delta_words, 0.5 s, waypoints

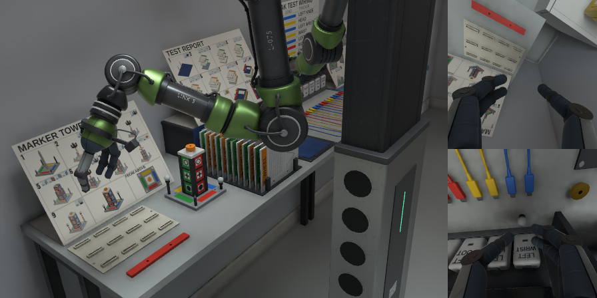R 192 669 1798, -28 93 25, -65 1 -76, 27, tips 0 -23 146, 12 22 147, -12 22 147. L -311 454 854, -29 95 11, -34 0 -94, 50, tips 0 34 145, 12 -33 147, -12 -32 146. Base. Camera 715, -3 43 90, 100 6 0

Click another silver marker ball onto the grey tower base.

R right 2 down 31 open 1t500500500i500500500m500500499 L right 1 near 1 open 1t500500500i500500500m500500500
